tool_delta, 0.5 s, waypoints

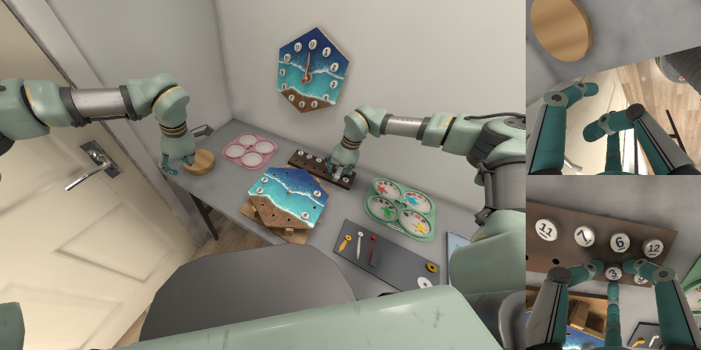R 289 527 458, 0 100 0, 60 0 -80, 33, tips 0 -24 147, 21 12 147, -21 12 147. L -248 408 383, -18 98 7, 91 19 -36, 46, tips 0 -29 102, 28 -16 147, -28 -16 147. Base. Camera 559, 0 76 65, 100 0 0

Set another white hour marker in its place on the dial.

R500500500500500500488t500505500i495497500m506497500 L500500500t500500500i500500500m500499500 B500500500
